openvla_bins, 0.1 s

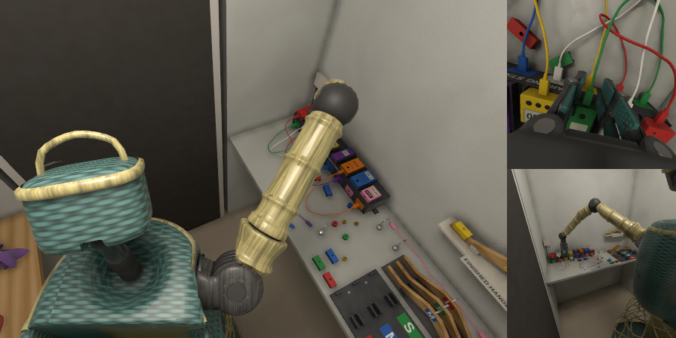R 270 -155 1464, -7 58 81, -46 -74 49, 30. Base. Camera 1180, 6 -58 -81

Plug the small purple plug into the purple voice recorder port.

128 125 123 128 128 128 69 128 128 128
